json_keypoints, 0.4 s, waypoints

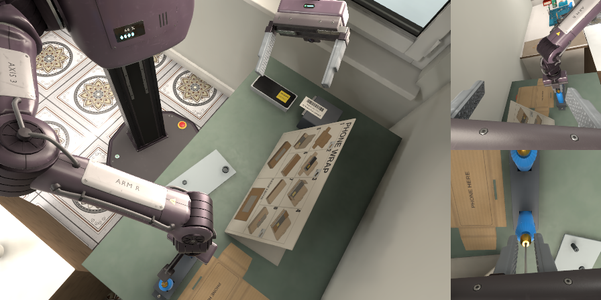R 560 -120 144, 0 0 -100, -90 -44 0, 21. L 441 142 567, 58 -69 -42, -81 -43 -41, 110. Base. Camera 635 -167 974, -29 30 -91, 53 84 10
{"right": {"points": [560.6, -119.7, 263.9, 578.7, -111.2, 143.8, 541.6, -129.2, 144.0]}, "left": {"points": [370.9, 225.5, 617.1, 388.5, 114.2, 540.0, 493.3, 170.0, 593.2]}, "base": [0.0, 0.0, 0.000]}

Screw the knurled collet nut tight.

{"right": {"points": [560.6, -120.3, 263.7, 563.8, -100.1, 143.7, 556.5, -140.6, 143.8]}, "left": {"points": [370.7, 225.0, 617.2, 388.4, 113.8, 540.0, 493.1, 169.5, 593.4]}, "base": [0.1, 0.0, 0.000]}
